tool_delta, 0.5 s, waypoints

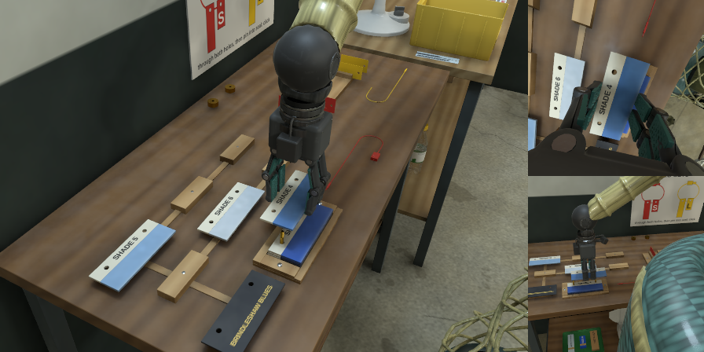R 64 504 612, 0 100 1, 89 0 -45, 55. Camera 580, 2 61 79, 100 -3 0

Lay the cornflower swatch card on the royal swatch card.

R481525508499500501488
